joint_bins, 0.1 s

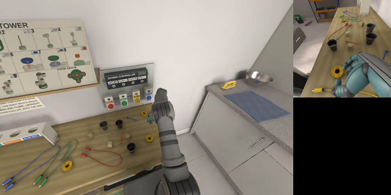R joints 7 57 -21 65 33 100 -83, 432 -84 123, -73 -5 -68, 27 89 -36, 15, tips 14 20 90, 14 59 91, 5 36 62. Torso joints 581. Base. Head -20 40. Camera 20 129 744, 72 -26 -64, -34 -94 0

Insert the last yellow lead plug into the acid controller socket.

128 133 132 127 121 130 111 48 128 128 128 128 128 128 128 128 128 128 128 128 128 128 128
